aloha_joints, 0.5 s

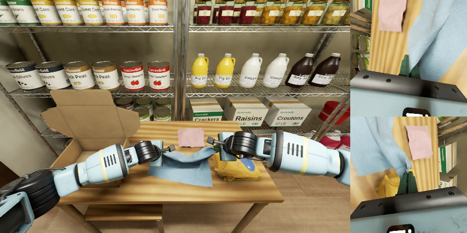R joints 82 47 -91 107 -139 57 -19, 543 -195 953, 60 15 -78, 79 0 61, 2. L joints 65 26 -78 89 31 -56 -24, 565 60 884, 59 -26 -77, -79 0 -61, 3. Torso joints 509. Base. Head 0 36. Camera 112 0 1450, 81 0 -59, 0 -100 0
[1.143, 0.447, -1.364, 1.559, 0.544, -0.973, -0.412, 0.02, 1.427, 0.826, -1.585, 1.872, -2.425, 0.997, -0.334, 0.02, 0.509, 0.000, 0.000, 0.000, 0.001, 0.626]

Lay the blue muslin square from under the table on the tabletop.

[1.138, 0.442, -1.367, 1.541, 0.534, -0.955, -0.417, 0.05, 1.414, 0.813, -1.586, 1.846, -2.446, 0.982, -0.331, 0.01, 0.509, 0.000, 0.000, 0.000, 0.001, 0.625]
